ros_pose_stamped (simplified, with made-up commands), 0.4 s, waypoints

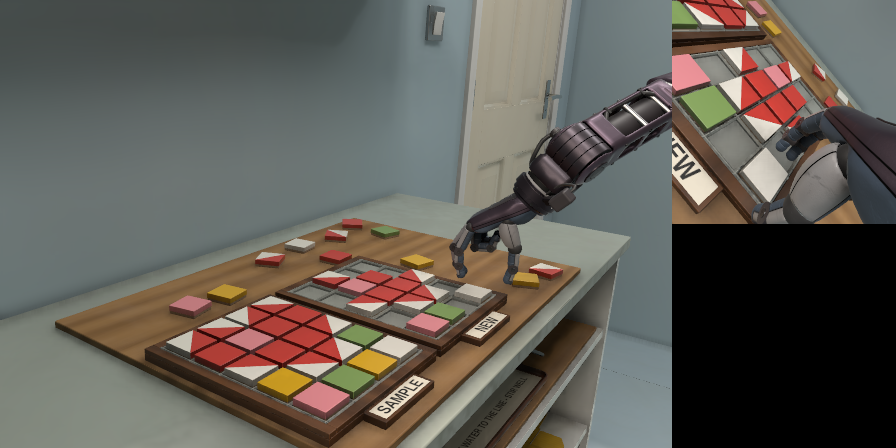R 476 -120 62, 1 0 -100, 95 31 1, 50, tips 12 8 105, 20 71 106, 5 71 106, -8 33 55, -18 33 50. Base. Camera 101 652 360, 62 -74 -27, -76 -65 4
pose: {position: {x: 0.4755, y: -0.1200, z: 0.0623}, orientation: {x: 0.588, y: 0.809, z: 0.004, w: 0.001}}
gripper: {position: 0.0504}
thumb: {thumb_x: 0.0121, thumb_y: 0.0079, thumb_z: 0.1046}
index: {index_x: 0.0199, index_y: 0.0709, index_z: 0.1057}
middle: {middle_x: 0.0050, middle_y: 0.0708, middle_z: 0.1056}
ring: {ring_x: -0.0084, ring_y: 0.0335, ring_z: 0.0555}
little: {little_x: -0.0183, little_y: 0.0325, little_z: 0.0500}
base: {forward: 0.0000, left: 0.0000, turn_left: 0.000}

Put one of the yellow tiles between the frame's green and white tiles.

pose: {position: {x: 0.4733, y: -0.2373, z: 0.0515}, orientation: {x: 0.514, y: 0.858, z: 0.004, w: 0.002}}
gripper: {position: 0.0505}
thumb: {thumb_x: 0.0121, thumb_y: 0.0080, thumb_z: 0.1046}
index: {index_x: 0.0199, index_y: 0.0713, index_z: 0.1057}
middle: {middle_x: 0.0050, middle_y: 0.0710, middle_z: 0.1056}
ring: {ring_x: -0.0084, ring_y: 0.0335, ring_z: 0.0549}
little: {little_x: -0.0173, little_y: 0.0323, little_z: 0.0498}
